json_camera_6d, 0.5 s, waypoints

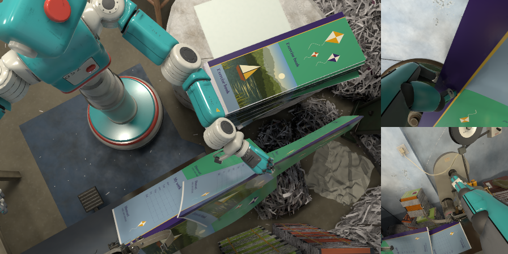R -303 76 568, 95 7 32, -6 100 -2, 20, tips 37 69 49, 17 94 64, 3 102 67, -12 97 63, -27 82 56. L 196 101 830, 69 18 70, -43 -67 61, 0, tips 10 -26 81, 17 -34 83, 5 -36 85, -7 -28 37, -14 -27 34. Camera 1814, 0 -16 -99
{"right": {"position": [-0.303, 0.076, 0.568], "rotation": [0.316, 0.004, -0.949, -0.063, 0.998, -0.017], "gripper": 0.020, "thumb": [0.037, 0.069, 0.049], "index": [0.017, 0.094, 0.064], "middle": [0.003, 0.102, 0.067], "ring": [-0.012, 0.097, 0.063], "little": [-0.027, 0.082, 0.056]}, "left": {"position": [0.196, 0.101, 0.830], "rotation": [-0.573, 0.724, 0.384, -0.434, -0.666, 0.607], "gripper": 0.000, "thumb": [0.010, -0.026, 0.081], "index": [0.017, -0.034, 0.083], "middle": [0.005, -0.036, 0.085], "ring": [-0.007, -0.028, 0.037], "little": [-0.014, -0.027, 0.034]}}

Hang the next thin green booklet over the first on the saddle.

{"right": {"position": [-0.303, 0.076, 0.568], "rotation": [0.315, 0.004, -0.949, -0.063, 0.998, -0.017], "gripper": 0.019, "thumb": [0.037, 0.069, 0.049], "index": [0.018, 0.094, 0.064], "middle": [0.003, 0.102, 0.067], "ring": [-0.012, 0.097, 0.063], "little": [-0.027, 0.082, 0.055]}, "left": {"position": [0.115, 0.168, 0.906], "rotation": [-0.701, 0.638, 0.319, -0.325, -0.684, 0.653], "gripper": 0.000, "thumb": [0.018, -0.062, 0.049], "index": [0.008, -0.011, 0.068], "middle": [0.001, -0.011, 0.064], "ring": [-0.007, -0.028, 0.037], "little": [-0.014, -0.027, 0.034]}}
